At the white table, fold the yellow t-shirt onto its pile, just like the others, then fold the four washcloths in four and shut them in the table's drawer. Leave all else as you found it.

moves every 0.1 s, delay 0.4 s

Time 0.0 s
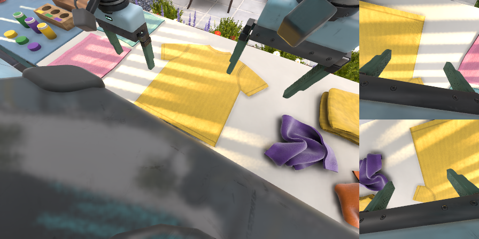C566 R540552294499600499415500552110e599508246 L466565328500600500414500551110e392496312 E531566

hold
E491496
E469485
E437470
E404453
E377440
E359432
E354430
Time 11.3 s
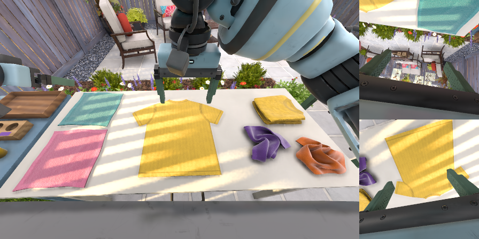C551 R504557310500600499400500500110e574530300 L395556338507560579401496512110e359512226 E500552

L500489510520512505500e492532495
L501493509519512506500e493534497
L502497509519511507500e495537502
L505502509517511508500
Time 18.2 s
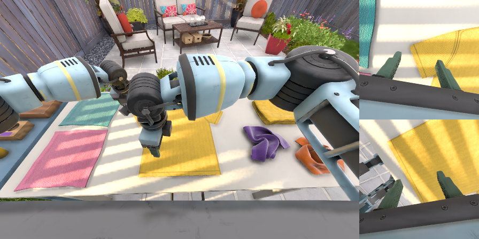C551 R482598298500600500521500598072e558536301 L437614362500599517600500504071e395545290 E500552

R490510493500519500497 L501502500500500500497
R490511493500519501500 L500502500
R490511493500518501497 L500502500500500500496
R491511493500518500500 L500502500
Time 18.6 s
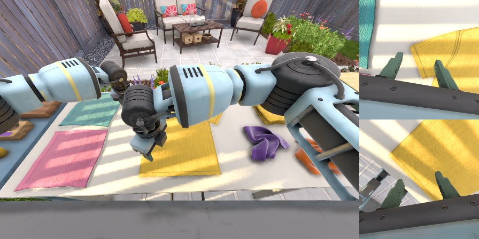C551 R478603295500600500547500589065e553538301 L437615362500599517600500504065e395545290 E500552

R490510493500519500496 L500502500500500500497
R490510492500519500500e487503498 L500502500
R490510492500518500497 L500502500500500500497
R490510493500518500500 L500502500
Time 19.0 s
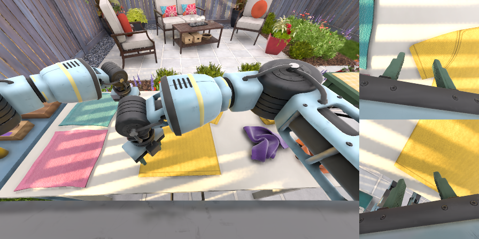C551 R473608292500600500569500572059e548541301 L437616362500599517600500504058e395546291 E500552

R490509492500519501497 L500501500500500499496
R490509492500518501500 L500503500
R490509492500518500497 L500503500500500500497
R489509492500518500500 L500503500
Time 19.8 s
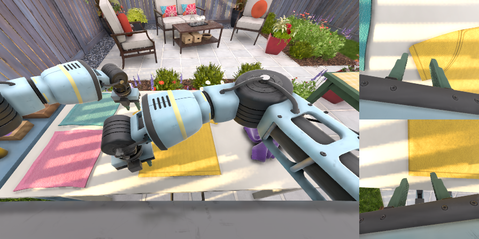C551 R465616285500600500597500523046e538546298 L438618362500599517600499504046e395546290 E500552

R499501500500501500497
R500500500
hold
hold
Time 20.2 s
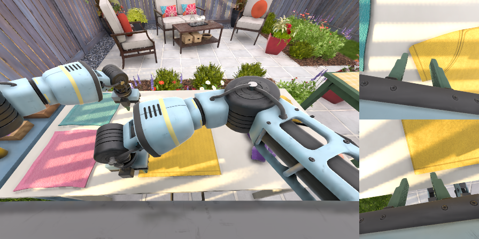C551 R461618283500600500600500503046e535548297 L437618362500599517600499504046e395547290 E500552

hold
R500507500 L499507500
R500514501 L499514500
R500517501 L499517500
R500517501 L498516500
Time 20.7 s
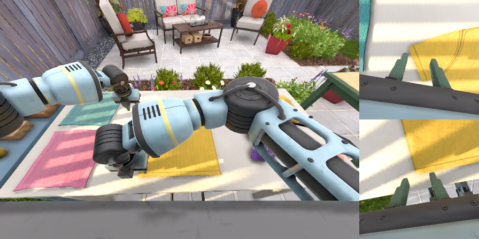C551 R461619282500600500600500503043e535548297 L437619362500599517600499504046e395547290 E500552

R500517500 L498516500
R500515501 L498515500
R499509501 L499509500
hold
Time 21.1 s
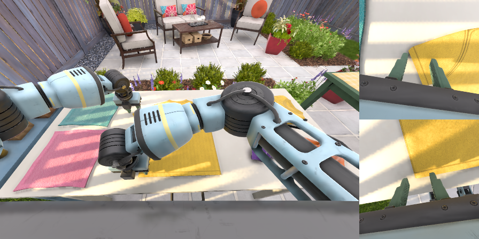C551 R461625283500600500600500503043e534551296 L437625362500599517600499504046e396550291 E500552

hold
hold
L500500500
hold
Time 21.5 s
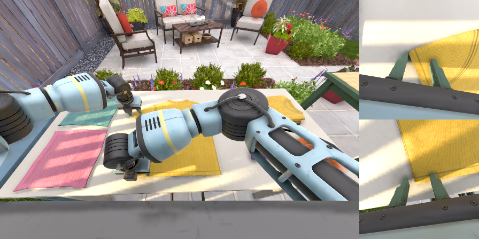C551 R461630283500600500600500504043e534554296 L436629362500599517600499504046e397552291 E500552

R501500500
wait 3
R500502500 L500502500
R500503500 L500503500
R500504500 L500504500
R500503500 L500504500500500500497
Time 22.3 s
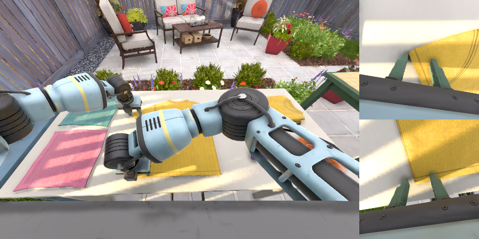C551 R461630283500600500600500504043e534554296 L436629362500599517600500504046e397552291 E500552

hold
hold
hold
hold
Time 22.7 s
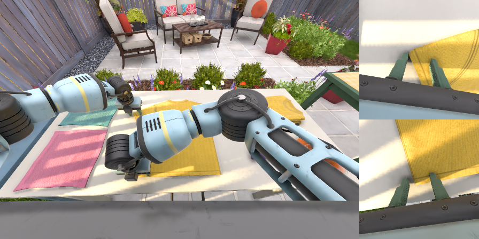C551 R461631283500600500600500504043e534555296 L436630362500598517600499504044e397553291 E500552

hold
R500502501
R500504501500500500497 L499504500500500501497
L500504500
R501503500500500501496 L501504500500500501497
R502503500 L501504500
R502503501500500500496 L501504500500500501496
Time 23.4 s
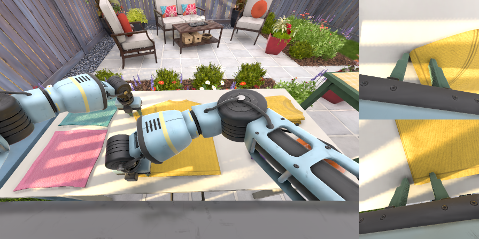C551 R461631283501600500600499504041e534555296 L437630362501598517600499503040e397553291 E500552

R503503501 L502504500
R502503501500500501496 L501504500500500501496
R503503501 L502504500
R502503501500500500497 L502504500499500500497
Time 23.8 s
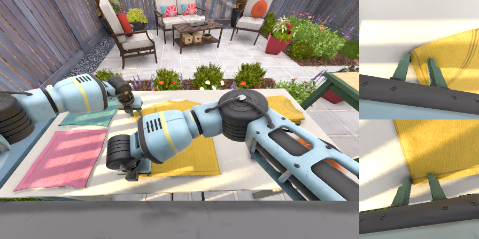C551 R462631283501600500600499504033e534555296 L437630362500598518600499503032e397553291 E500552

R503503501 L502504500
R503503501500500500496 L502504500500500501496
R503503501
R502503501500501501496 L502504499500500500497
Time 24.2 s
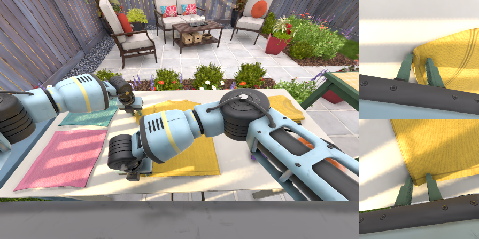C551 R463631283500600500600500504025e535555297 L438630362500598518600499504025e398553291 E500552

R503503501 L502504499
R503503501500500500497 L502504500499500500497
L503504500
R503503501500500500493 L502504500500500501493
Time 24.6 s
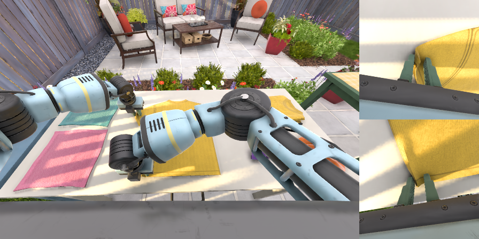C551 R464631283500600500600500503017e536554297 L439630362500598518600499504017e398553292 E500552

R505503501500500500493 L503504500500500501493
R505503500 L503504500
R504503500 L503504500
L502504500500500500495
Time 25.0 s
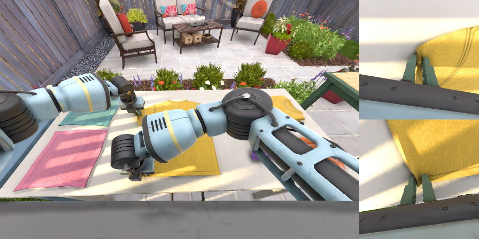C551 R465631283500600500600500503006e537554297 L440630362500598518600499503005e399553292 E500552

hold
hold
hold
R502501501 L503499500
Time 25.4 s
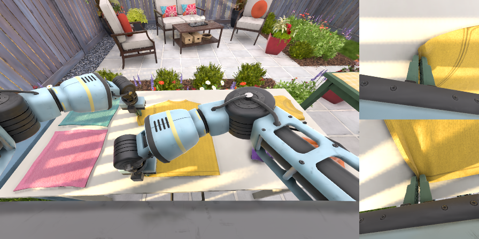C551 R466631283500600500600500503006e538554298 L441630362500598518600500504003e400553292 E500552

R502498501 L506494500
R502494501 L510487500
R503491500e502492502 L512481500
R504491499500500501500e506491503 L513480500500500501500
R504492500500500503500 L514481501501500501500
R504493500500500504500 L516482501501500502500
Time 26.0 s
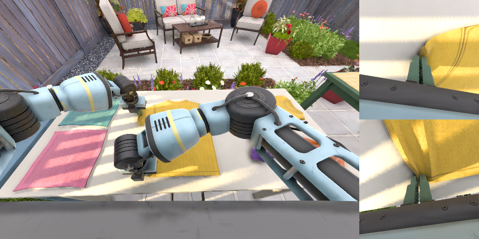C552 R467630283500600500600500503006e539553298 L443628362500598518600500504003e400552292 E500552

R505495500500500503500 L516482501501500502500
R506495500500500503500 L517483500501499502500
R506495500500500504500 L517485500502499502500
R506495500499500505500 L518486500502500503500
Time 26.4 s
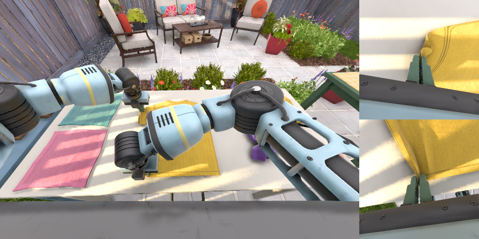C551 R468626283497600500600503503005e543550299 L449619362499598518600501504003e403547294 E500552

R507496501499500505500 L519486501502500503500
R507497501500500505500 L520486501502499503500e518487506
R507497500500500505500 L520486501502499503500e519488506
R507496500500500506500 L521487501502499503500
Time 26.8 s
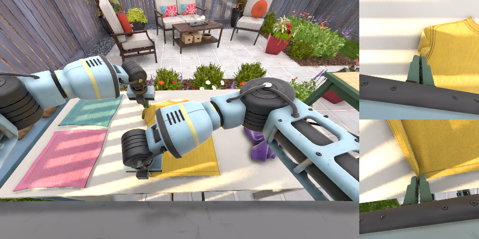C551 R471624283492600500600508503005e549550300 L456612362495598521600504505003e408544296 E500552

R507496500500500506500 L521490500502499503500
R508498500500500505500 L522492500502499503500
R507499500500500505500 L521495500502500503500
R507500500500500505500 L521500501504500502500
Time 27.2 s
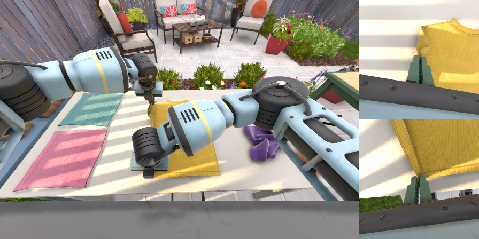C551 R474622283484599500599516503005e556550301 L465606363491597523600508506003e416539299 E500552

R507501500500500505500 L521504501505499502500
R507502500500499505500 L522508500506499502500
R507502500500499505500 L522510500506499503500
R507503500500500505500 L521512500506499503500
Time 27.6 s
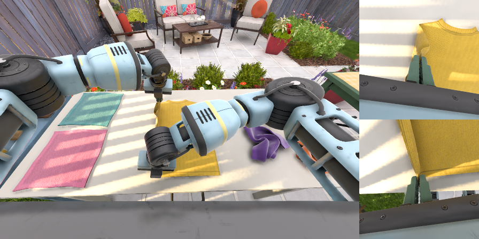C551 R477621283476597500597524503005e564551301 L475603363486595527599512507003e424538300 E500552

R506503500500500505500 L521513501506499502500
R506503500500500505500e516502498 L520514500506500502500
R506504500499500505500 L519514500505500502500
R506504501500500504500 L518514500503499502500
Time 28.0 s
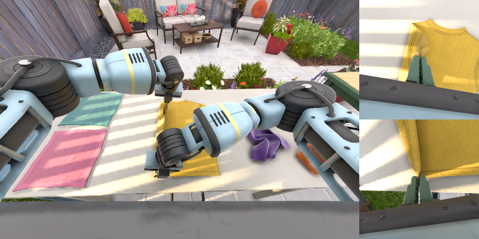C551 R480622283469595500595531504005e571553300 L484606363482592534598516510003e433540301 E500552

R506504500500500503500 L518515501501499502500
R506503501500500504500 L517517500500499502500
R505504500500500504500 L516517500
R505505500500500504500 L516518500500499502500
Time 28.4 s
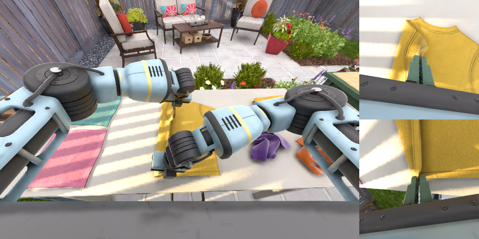C551 R483623284462592500592538503005e577555299 L493612363479589541598518512003e443544301 E500552

R505505500500500503500 L515518501
R505504501500500503500 L512515500
L508511500500500501500
R501501500 L503506501
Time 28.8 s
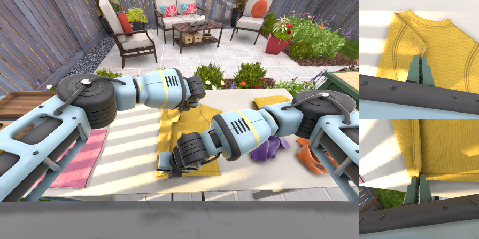C551 R485625284456590500590544504005e583558298 L500619363476588541597520513003e454550299 E500552

L501503500
L500500500
hold
hold
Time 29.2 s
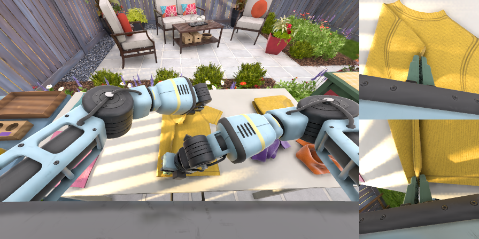C551 R486626284453589500588546504005e586559296 L504625364474588540597522514003e461554297 E500552

R500501500 L501501500
R501502500500500501503 L502502500500500500510
R502502500 L504503500500500499505
R503501500500500500513 L504502501500500499508
R503499500 L504501500500501498500
R504498500500500499507 L504500500500502497518
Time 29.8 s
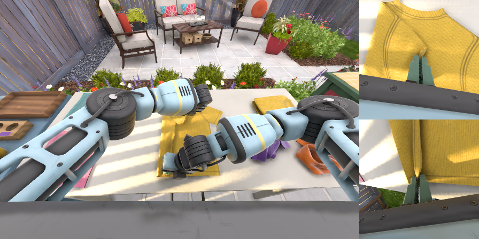C551 R487627284453588500588547504005e586559296 L505626364474588541597522514004e461555296 E500552

R507498501500500498500 L506499501500503494500
R511498501500500496504 L510499500500504492504
R517499501500500492500e502487502 L515498500500505489500
R521500500500500490504e501485502 L517497500500506487504
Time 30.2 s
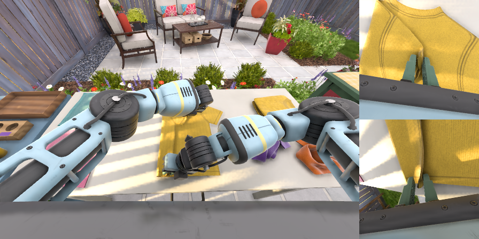C551 R488627284453588500588547504024e587559296 L506627364477588541597520513024e461555296 E500552

R518498501500500491500e501485502 L513495500500505488500
R514495502500500493504 L507493499500504492504
R510489502500500494500 L503489497500503494500
R508484502500500494500 L502485496500502495503
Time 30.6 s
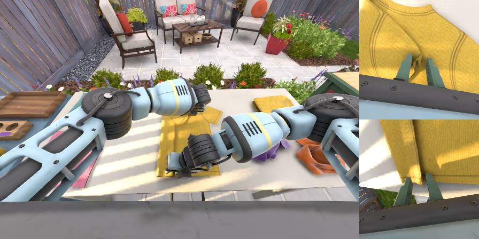C551 R494626284461592500592539504034e589554296 L512626364492590542600506506033e455555298 E500552

R504484502500500496500 L501486496500501496500
R503487503500500497500 L500489496499501497500
R509490507500500497500 L496492494
R515493512500500497503 L491493491498500501500
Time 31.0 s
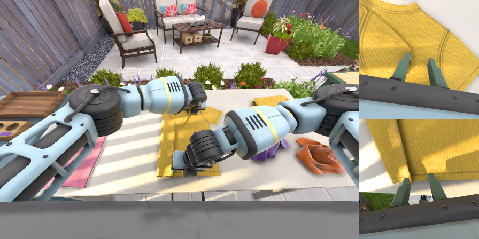C551 R500623285471596500596529503038e589549297 L515622363505590543600494501040e449552300 E500552

R524494518500500497500e519487493 L486492485496500502500
R532492523500500496500 L481490481495499502500e477486502
R535490525500500495500 L479489480495499502500
R535490526500500494500 L479489479495500502500
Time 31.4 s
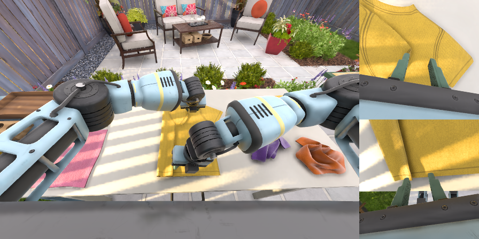C551 R503618287475597500597525504038e591544297 L514618361509591542600491500040e444550301 E500552

R535490526500500495500 L479489479495500501500
R535491526500500495503 L479489479494499501503
R535491526500500495500 L479489480494499502500
R535490526500501495500 L479489479495500502500
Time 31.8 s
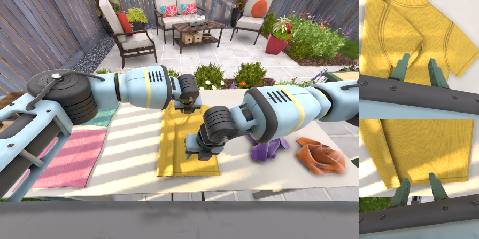C551 R516614297481598500598519504041e602538292 L506613353506593536600494501040e433544301 E500552

R535490526500501494500e511490491 L480489479495500502500
R535490526500500494500e511491491 L479489479495499502500
R534490526501500495500e509493492 L479489480495499502500
R534491525500500495500 L480489480495499502500
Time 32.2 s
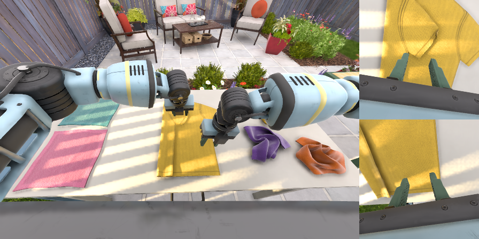C551 R532610308489599500599511504044e610535286 L497608343504596528600496502043e423540300 E500552

R528492520500500496500 L484491483495500501500
R520494514500500497500 L488493489497500501500
R510497507 L494497495498500501500
L498499498
